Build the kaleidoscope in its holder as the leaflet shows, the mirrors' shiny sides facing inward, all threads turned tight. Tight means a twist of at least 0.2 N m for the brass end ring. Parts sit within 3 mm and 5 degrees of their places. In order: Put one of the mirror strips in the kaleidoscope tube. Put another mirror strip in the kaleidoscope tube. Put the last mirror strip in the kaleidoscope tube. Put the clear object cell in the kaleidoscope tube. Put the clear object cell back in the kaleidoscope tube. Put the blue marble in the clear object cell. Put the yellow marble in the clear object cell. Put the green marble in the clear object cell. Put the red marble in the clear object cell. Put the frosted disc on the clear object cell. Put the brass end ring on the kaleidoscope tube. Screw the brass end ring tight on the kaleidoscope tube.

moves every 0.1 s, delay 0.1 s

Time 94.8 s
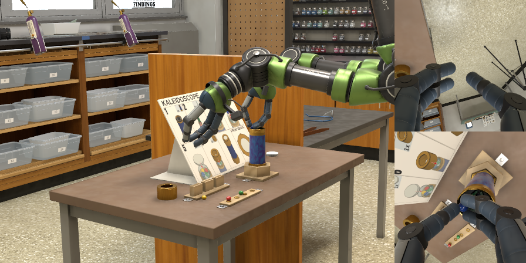C511 R542587750471596497595529511001t500491645i512509647m488509646e646540704 L494572624446584509440469426014t500517645i512486647m488485647e615538598

R501484496500499500500
R500484490500497500500
R499489482500494500500
R498502471500491499500
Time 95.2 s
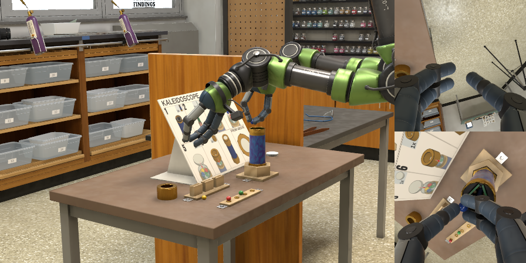C511 R542582748471596496595529512001t500491645i512509647m488509646e646540704 L494572624446584509440469426014t500517645i512486647m488485647e615538598

R497515461500487499500
R497529454500484499500
R496537451500482500500
R496541451499482500500
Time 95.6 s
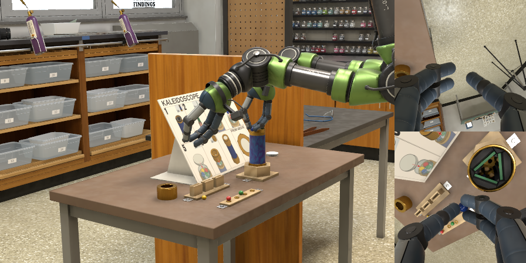C511 R541588735473596492592528527001t500491645i512509647m488509646e647540702 L494572624446584509440469426014t500517645i512486647m488485647e615538598

R496542451499482500500
R496543452499482501500
R496543452499482501500
R496543453499483501500
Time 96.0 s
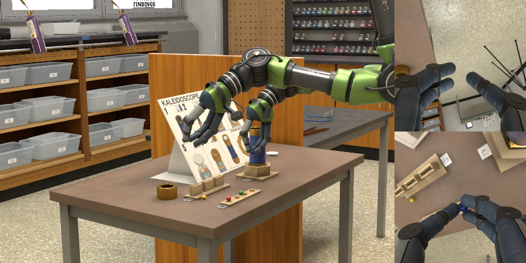C511 R539603718476596486584528546001t500491645i512509647m488509646e646540700 L494572624446584509440469426014t500517645i512486647m488485647e615538598

R497541456499484501500
R498535464500487501500
R499528473500490501500
R500519484
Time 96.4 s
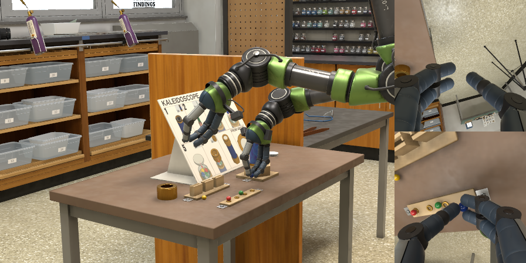C511 R537617704478596482574529561001t500491645i512509647m488509646e641539700 L494572624446584509440469426014t500517645i512486647m488485647e615538598

R501511492499497501500
R501505497
hold
hold
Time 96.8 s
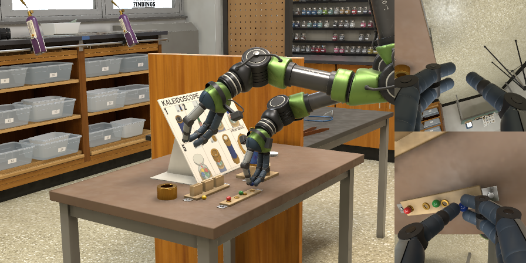C511 R537621701478595480572530563001t500491645i512509647m488509646e638538700 L494572624446584509440469426014t500517645i512486647m488485647e615538598

hold
R501500500
R501502501501500500500
R501505501
R501506501
R501506500
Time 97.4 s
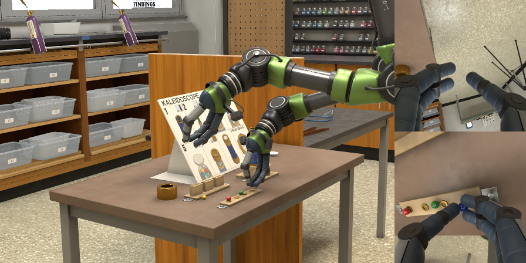C511 R537622701478596481572529563001t500491645i512509647m488509646e638538700 L494572624446584509440469426014t500517645i512486647m488485647e615538598

R501505500
R501505500
R502504500
R502503500
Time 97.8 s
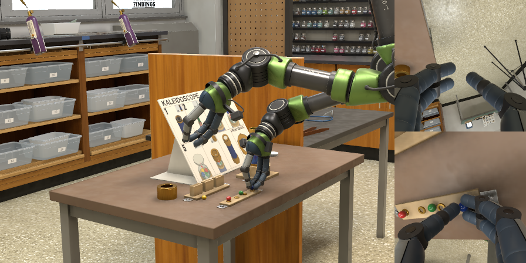C511 R537624701478596481572529563001t500491645i512509647m488509646e637538700 L494572624446584509440469426014t500517645i512486647m488485647e615538598

R501499500
hold
hold
hold
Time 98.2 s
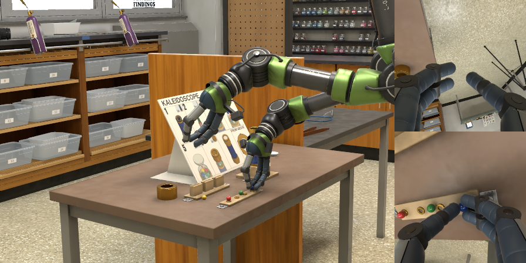C511 R537624701478596481572529563001t500491645i512509647m488509646e636538700 L494572624446584509440469426014t500517645i512486647m488485647e615538598

hold
hold
Rm500497499
Rt500501499i500500499m500499500
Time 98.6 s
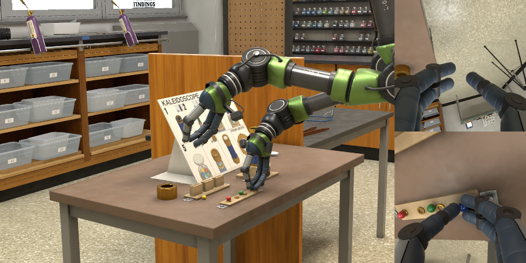C511 R537624701478596481572529563001t500491645i512509647m488509646e636538700 L494572624446584509440469426014t500517645i512486647m488485647e615538598

Rt500496500i500504500m500504500
Rt500492500i500507500m500506500
Rt500492500m500506500
Rt500495500i500505500m500506500
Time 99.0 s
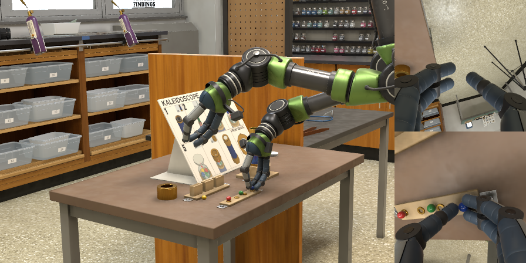C511 R537624701478596481572529563007t500488645i512512646m488512646e636538700 L494572624446584509440469426014t500517645i512486647m488485647e615538598

Ri500502500m500502500
hold
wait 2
R502495499
R502491499
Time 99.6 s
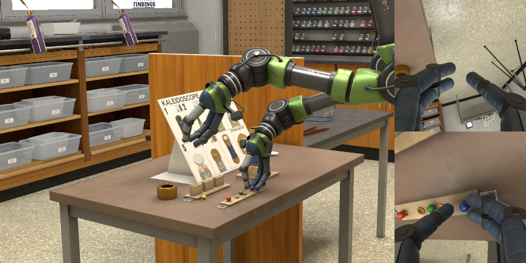C511 R537624701478596481572529563016t500483645i512516647m488516646e636538700 L494572624446584509440469426014t500517645i512486647m488485647e615538598

R502485500
R501482500t500495500i500505500m500505500
R502482501501501500500t500487500i500513500m500513500
R505484502502501499500t500480500i500520500m500520500
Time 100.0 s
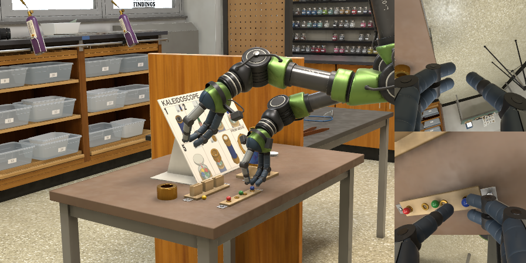C511 R537620701478596481572529563018t500482645i512517647m488517646e639539700 L494572624446584509440469426014t500517645i512486647m488485647e615538598

R514485506506502499500
R524485511511504499500
R539482517516507499500
R549478524520508499500
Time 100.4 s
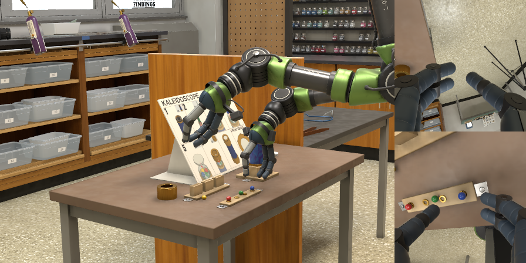C511 R541615703479597487573525563055t500463645i512535647m488535646e645540698 L494572624446584509440469426014t500517645i512486647m488485647e615538598

R553476531520509500500
R551478537519509500500
R543484546516510500500
R536491554514509500500
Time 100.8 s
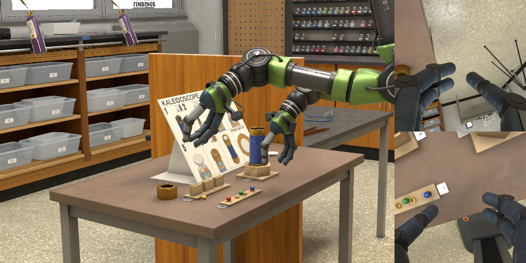C511 R558607713479597511580511560057t500462645i512537647m488537646e665542692 L495572624446584509440469426014t500517645i512486647m488485647e615538598

R529496562513509501500
R526499567512509502500
R523500570512509502500
R521500571511509502500
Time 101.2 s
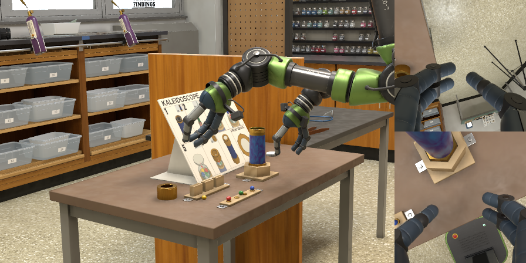C511 R569605733480594528586503552057t500462645i512537647m488537646e671541688 L494572624446584509440469426014t500517645i512486647m488485647e614538598

R515501571510509502500
R507502571510509502500
R495504571510508503500
R486505570510508503500
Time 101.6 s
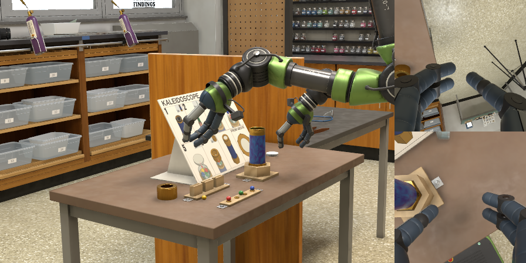C511 R575605758481589541591500542057t500462645i512537647m488537646e667541688 L494572624446584509440469426014t500517645i512486647m488485647e614538598

R481505566509508503500
R481504559507507503500
R485503545505505503500
R490502530504503502500
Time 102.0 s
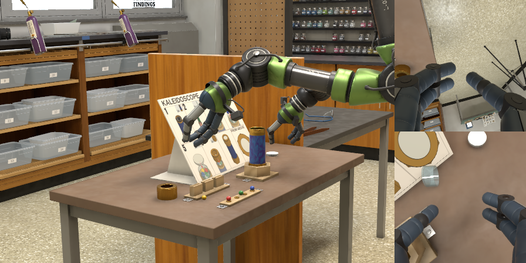C511 R569607781482584551594499534057t500462645i512537647m488537646e656541699 L494572624446584509440469426014t500517645i512486647m488485647e614538598

R495500516
hold
hold
hold
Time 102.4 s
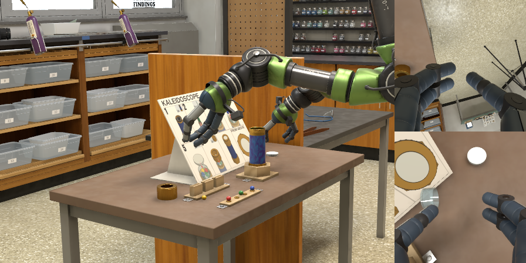C511 R567607789482582554595500532057t500462645i512537647m488537646e651540704 L494572624446584509440469426014t500517645i512486647m488485647e615538598

hold
R500498500500497500500t500503500i500497500m500497500
R500495500499492499500
R499490501498484498500
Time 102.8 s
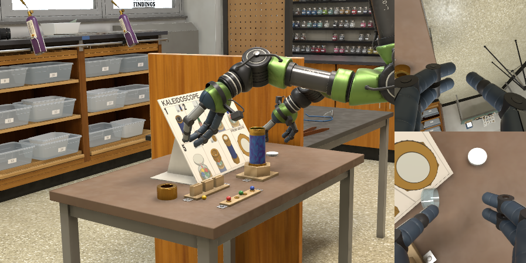C511 R566607789481582554594500533055t500463645i512536647m488536646e651540704 L494572624446584509440469426014t500517645i512486647m488485647e615538598

R498486502498477497500t500503500i500498500m500498500
R497481503498470497500t500500501i500499500m500499500
R497478504498465497500t500499500
R497477504499461498500t500499500
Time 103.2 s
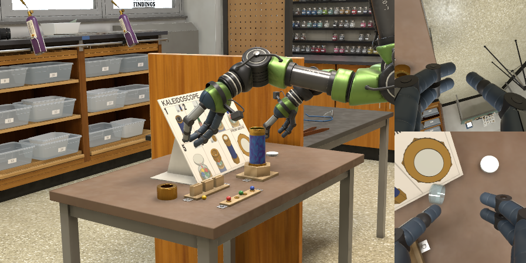C511 R565602790470584546581497558051t500465646i512534647m488534646e650540707 L494572624446584509440469426014t500517645i512486647m488485647e615538598

R496477505501460500500
R496477504503460502500
R496476504504460503500
R497476504506461505500
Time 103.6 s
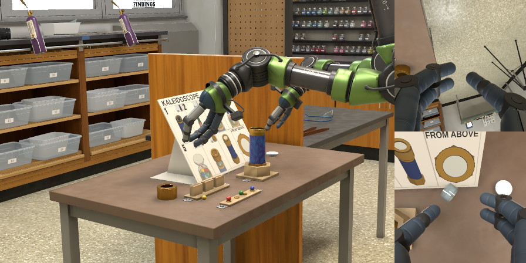C511 R563595791452583529546496589052t500465645i512534647m488534646e645537717 L494572624446584509440469426014t500517645i512486647m488485647e615538598

R496476504508461506500
R496477504510462508500
R496478504511464510500
R497480503511467511500
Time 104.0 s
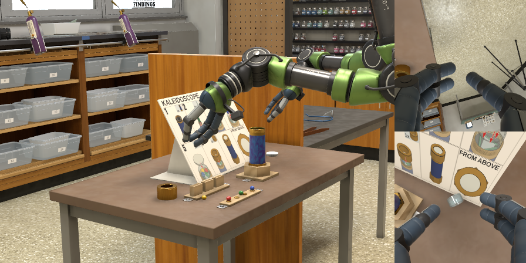C511 R561587792437576511503487599052t500465645i512534647m488534646e641532728 L494572624446584509440469426014t500517645i512486647m488485647e615538598

R497482502510472510500
R498486502509479508500
R499490501506486506500
R499494500503492503500
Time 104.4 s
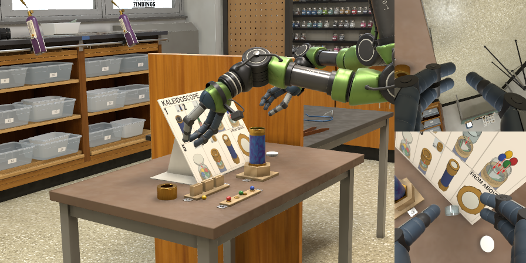C511 R560581793427568498474475593052t500465645i512534647m488534646e638528735 L494572624446584509440469426014t500517645i512486647m488485647e615538598

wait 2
R501499499
R501499499
hold
R501503499e500503500 L501503499e499504500
R501509499e500509500 L501509499e499510500
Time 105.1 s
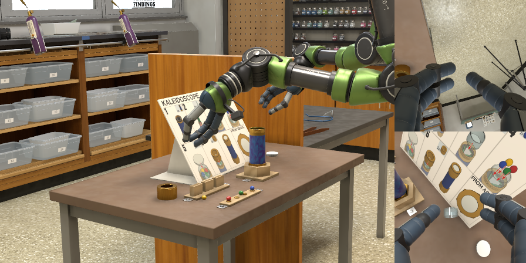C511 R560580793426567495470473591052t500465645i512534647m488534646e637527737 L494572624446584509440469426014t500517645i512486647m488485647e615538598

R501517499e500518500 L501517499e499518500
R500523499e500523500 L500524499e499524500
R500530499e499526501 L500531499e499527500
R500532499e499526501 L500533499e499527500
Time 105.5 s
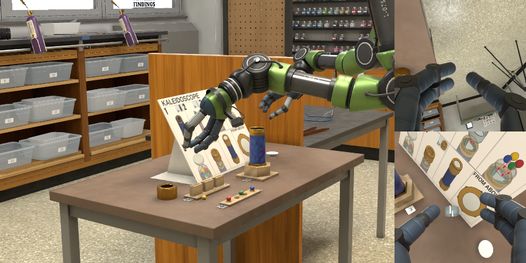C511 R560585793426567495470473591052t500465645i512534647m488534646e638532737 L495577624446584509440469426014t500517645i512486647m488485647e615543598

R501530499e499526501 L501531499e499527500
R501527500e500526500 L501527499e499527500
R501525500e500527500 L501525499e499527500
R500526499e500527500 L501526499e499527500
